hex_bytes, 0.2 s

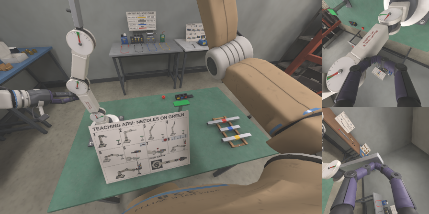R -199 -50 417, -98 0 22, 11 -86 50, 0, tips 0 -8 145, 0 2 146. L -386 325 378, 46 55 70, -80 60 6, 0, tips 0 9 146, 0 0 145. Base. Camera 622, 0 72 70, 100 0 0

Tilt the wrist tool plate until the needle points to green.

8327C17578067FF854FFF8007DE81980081E81F800800800800800800FFF800800800800800800800800800
